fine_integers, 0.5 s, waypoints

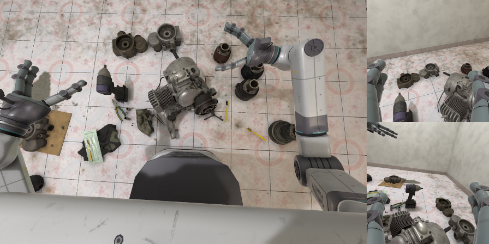R 653 -119 629, 19 98 -7, 96 -17 23, 126, tips 0 -75 146, 12 74 147, -12 74 147. L 476 390 730, 93 -22 -30, -26 -96 -11, 126, tips 0 75 145, 12 -74 147, -12 -74 147. Camera 313 4 1084, 13 3 -99, 5 -100 -3
65269,-11939,62891,-12993,-13543,-14627,12610,0,-7487,14559,1151,7362,14675,-1151,7362,14675,47617,39039,73040,24432,-4242,18183,12610,0,7516,14543,1152,-7411,14652,-1152,-7410,14652

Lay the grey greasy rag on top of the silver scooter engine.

65303,-11941,61825,-12941,-13599,-14702,12610,0,-7487,14560,1151,7360,14675,-1151,7360,14675,47676,39030,71958,24355,-4261,18313,12610,0,7516,14543,1152,-7410,14652,-1151,-7410,14652
